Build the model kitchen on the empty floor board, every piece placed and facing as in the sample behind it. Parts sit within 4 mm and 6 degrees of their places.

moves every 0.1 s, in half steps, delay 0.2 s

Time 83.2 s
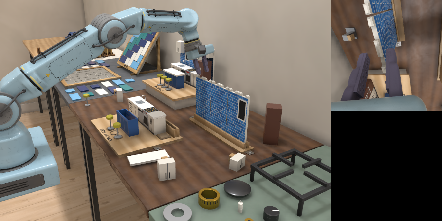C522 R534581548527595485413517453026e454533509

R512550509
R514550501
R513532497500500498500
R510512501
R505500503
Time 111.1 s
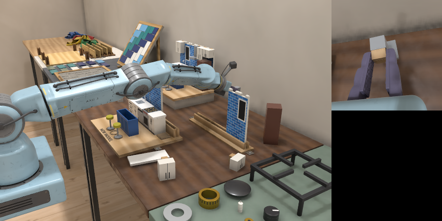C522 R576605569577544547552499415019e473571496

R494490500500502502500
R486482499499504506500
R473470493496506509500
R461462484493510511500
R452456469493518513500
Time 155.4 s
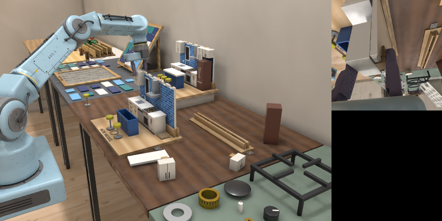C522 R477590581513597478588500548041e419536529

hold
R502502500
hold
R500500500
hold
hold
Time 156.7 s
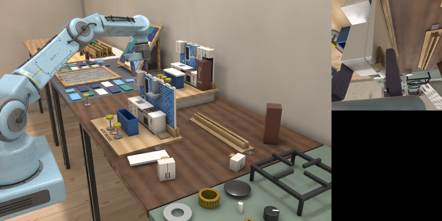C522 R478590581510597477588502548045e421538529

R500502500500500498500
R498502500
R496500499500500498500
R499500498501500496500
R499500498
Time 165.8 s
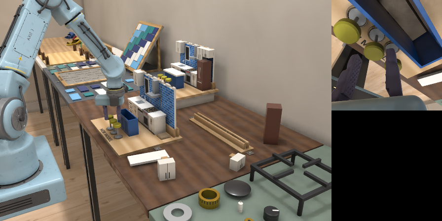C522 R452618529500600500600500497039e404505511

R552484426500548500528
R562516408500558500500
R567532399500564500500
R570538396500566500500
R571538396500566500500
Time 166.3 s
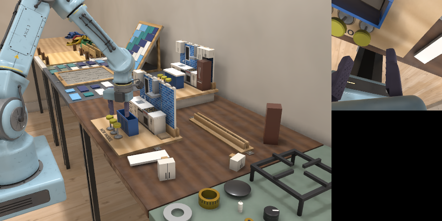C522 R466612508500600500588500453066e410501505

R570538394500566500500
R570538396500566500500
R565536407500560500500
R553532422500550500500
R534528449500532500500
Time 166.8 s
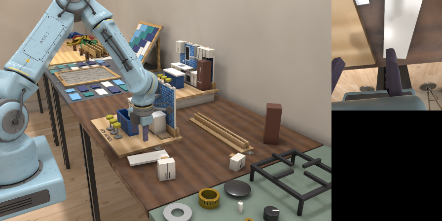C522 R483621483500600500550500413067e429509504

R517526473500516500500
R506516491
hold
hold
hold
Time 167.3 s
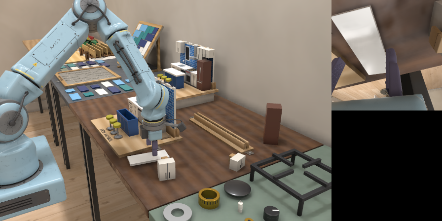C522 R489628473499600500531500405067e442517502

R491516502
R483534502499500498500
R484544500
R488540499500500500500
R493526502
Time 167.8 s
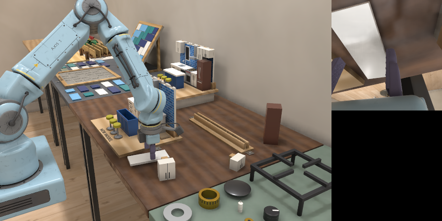C522 R487632474500600500531499405067e442519503

R497508505500500500483
hold
hold
R500500500
R500500500500500500493
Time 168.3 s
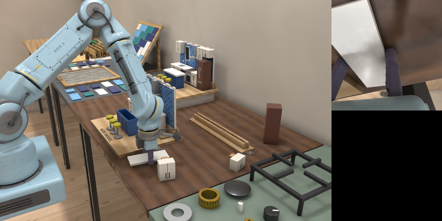C522 R486637474500600500531500405054e444522504

hold
R500498500
R500484500
R500462502
R497430505500496500500
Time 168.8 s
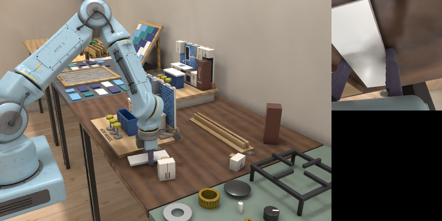C522 R486636474500600500531499405053e444521504

R491406512500488500500
R473406532500468500500
R458426551500448500500
R446458567500434502500
R441482580500422502500
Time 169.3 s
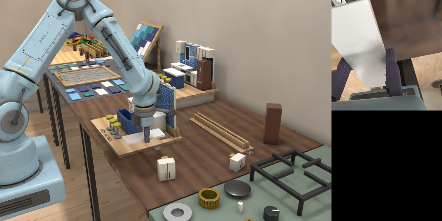C522 R482616479501600500547500412053e431508501

R441494586500418500500
R448498592500418500500
R466498601500420502500
R481498615500420502500
R494500622502422500500
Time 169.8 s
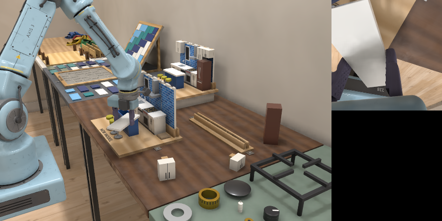C522 R467612502500600500594499466053e414499500

R498500623502422500500
R500500614500428500500
R500502591500442500500
R501510560502462500500
R502518532502480500500
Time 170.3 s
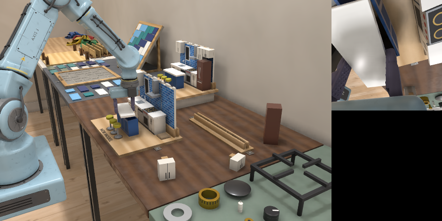C522 R466612533500600499593500536053e412504507

R501514511
hold
hold
hold
R501506496
R501512496
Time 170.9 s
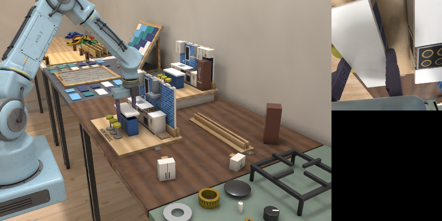C522 R466614539500600500588500548053e414508510

R500516498
R500514498
R500512498
R500508500
R500504500
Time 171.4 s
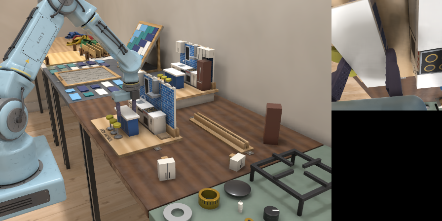C522 R466618539500600500588500548053e415509511

R500502500
hold
hold
R500502500498500500510
hold
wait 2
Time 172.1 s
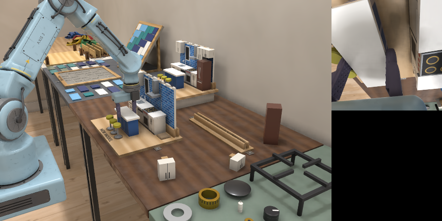C522 R466618539500600500588500548057e415509512

R502498500
R503498503
R506488501
R504470499502498500500
R508456494503486503500
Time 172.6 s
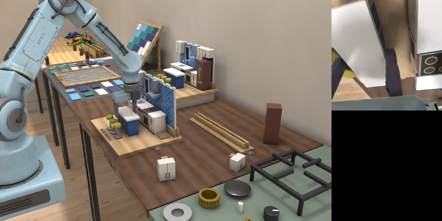C522 R467618539500600499588500548063e415510512

R518452486505470503500
R531452477507450506500
R539452467508430508500
R547450460509418513500
R550450459509414515500
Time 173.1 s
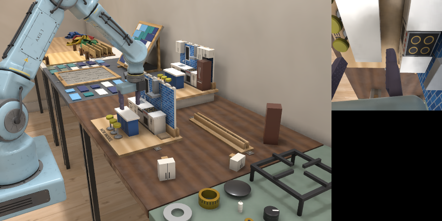C522 R472606535496600503570500571063e419503503

R550450457507414514500
R548452456502416515500
R548452456500414515500
R549454454500414516500
R551452453496412516500
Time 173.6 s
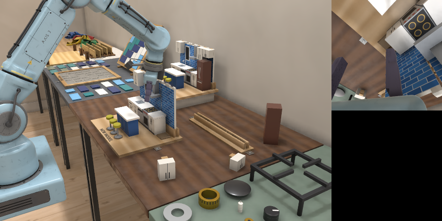C522 R486591522480598497490501599063e436501486

R553452454495412513500
R558460457490414514500
R572476460486414515500
R587498473482416514500
R602516480476416513500
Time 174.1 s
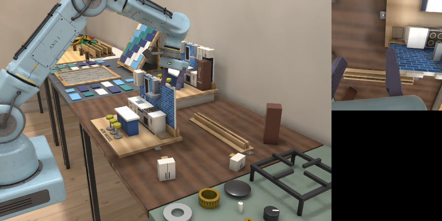C522 R502580510478593471421500561063e447508483

R613528487471418509500
R618532491470418505500
R619532493469416498500
R624530492470414495500
R625530494471416491500
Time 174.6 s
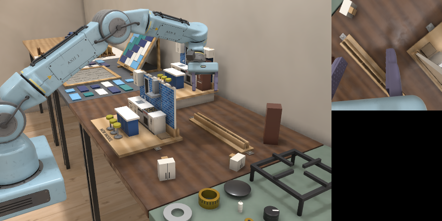C522 R529585506502582443400500497063e459527492

R625530496473418485500
R624530500476416480500
R616528505481420479500
R610526507483424477500
R605526508487428476500e528514464
